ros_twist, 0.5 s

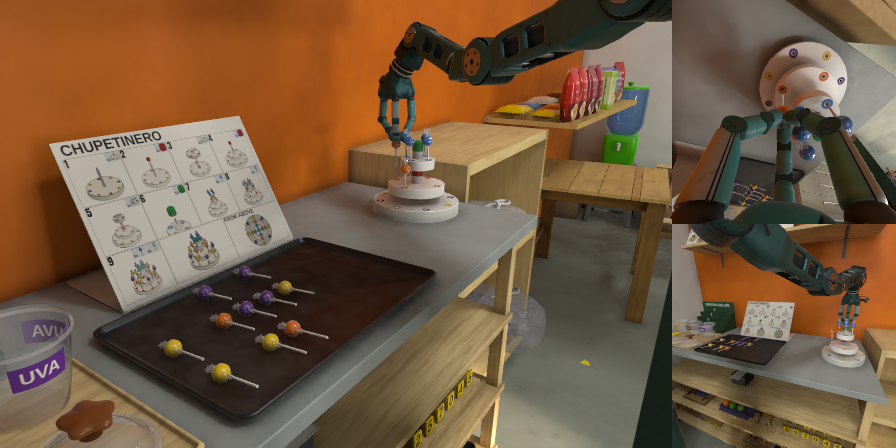R 706 -75 1010, -8 1 -100, -96 -28 7, 5, tips 0 -12 152, 8 5 153, -10 6 152. Base. Camera -341 796 1237, 79 -51 -33, -55 -84 -1

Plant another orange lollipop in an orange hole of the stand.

twist: {linear: {x: -0.004, y: 0.000, z: -0.017}, angular: {x: -0.01, y: -0.01, z: -0.01}}
gripper: {position: 0.000}
thumb: {thumb_x: 0.000, thumb_y: 0.002, thumb_z: 0.000}
index: {index_x: 0.000, index_y: 0.000, index_z: 0.000}
middle: {middle_x: -0.001, middle_y: 0.001, middle_z: 0.002}
cmd_vel: {linear: {x: 0.000, y: 0.000}, angular: {z: 0.000}}
